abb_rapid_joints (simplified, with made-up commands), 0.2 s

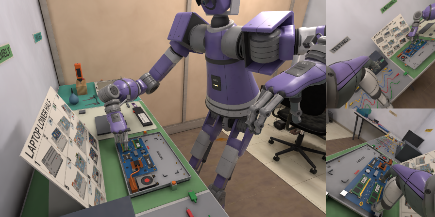R joints 47 29 -27 90 67 -80 -50, 467 -121 39, -6 2 -100, 26 97 0, 45, tips 15 5 124, 15 88 126, 7 43 74, -10 40 66. L joints 86 116 -58 127 113 -55 -14, 324 381 317, 0 0 -100, -90 44 0, 96, tips 15 12 123, 21 -106 124, 4 -106 125, -13 -107 122. Torso joints 476. Base. Camera 750 538 528, -54 -72 -43, -80 60 -1
T_ROB_R: MoveAbsJ [46.7,28.7,-27.2,90.0,67.2,-79.6,-49.6], v10, fine, tool0;
T_ROB_R: g_MoveTo 45.2;
T_ROB_R: Set_thumb [14.9,5.3,124.5];
T_ROB_R: Set_index [14.6,87.8,125.7];
T_ROB_R: Set_middle [6.6,43.3,73.6];
T_ROB_R: Set_ring [-10.0,40.0,65.9];
T_ROB_L: MoveAbsJ [85.9,116.0,-58.2,127.2,112.6,-55.2,-14.1], v10, fine, tool0;
T_ROB_L: g_MoveTo 96.0;
T_ROB_L: Set_thumb [15.1,12.0,123.1];
T_ROB_L: Set_index [21.1,-105.7,124.2];
T_ROB_L: Set_middle [4.0,-106.2,125.3];
T_ROB_L: Set_ring [-12.5,-106.9,121.5];
Set_torso [475.8];
Set_base [0.0,0.0,0.0];

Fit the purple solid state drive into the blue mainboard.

T_ROB_R: MoveAbsJ [44.8,31.0,-25.4,94.5,67.3,-79.9,-45.9], v100, fine, tool0;
T_ROB_R: g_MoveTo 31.9;
T_ROB_R: Set_thumb [14.9,16.3,124.5];
T_ROB_R: Set_index [14.6,77.8,125.7];
T_ROB_R: Set_middle [6.6,43.3,73.7];
T_ROB_R: Set_ring [-10.0,40.1,65.8];
T_ROB_L: MoveAbsJ [85.8,116.0,-58.2,127.2,112.5,-55.1,-14.1], v10, fine, tool0;
